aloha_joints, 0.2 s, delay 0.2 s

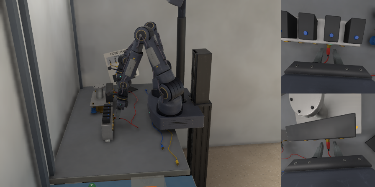R joints -108 -28 -118 128 -53 31 27, 384 -264 962, 27 25 -93, 0 -97 -26, 32. L joints -56 47 -37 128 10 8 16, 379 78 917, 26 0 -97, 0 -100 0, 32. Torso joints 582. Base. Camera 319 1677 1715, -5 -92 -38, -100 7 -3
[-0.973, 0.814, -0.650, 2.232, 0.182, 0.137, 0.285, 0.29, -1.888, -0.490, -2.067, 2.226, -0.930, 0.543, 0.474, 0.29, 0.582, 0.000, 0.000, 0.000]

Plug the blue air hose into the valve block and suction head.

[-1.232, 0.687, -0.880, 2.276, 0.173, 0.323, 0.386, 0.29, -1.632, -0.325, -1.770, 2.174, -0.655, 0.693, 0.355, 0.29, 0.582, 0.000, 0.000, 0.000]
